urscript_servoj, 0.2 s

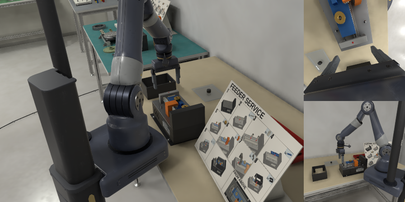R joints -27 33 97 0 50 141, 425 188 996, 0 -1 -100, -92 39 -1, 100. Torso joints 582. Base. Camera -449 -792 1629, 54 69 -48, 75 -66 -10
servoj([-0.4788, 0.5722, 1.6974, -0.0080, 0.8700, 2.4546])
rq_move(23)
set_torso([0.582])
set_base([0.000, 0.000, 0.0000])

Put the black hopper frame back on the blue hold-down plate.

servoj([-0.5193, 0.6339, 1.5836, -0.0028, 0.9223, 2.3059])
rq_move(116)
set_base([0.000, 0.000, 0.0002])
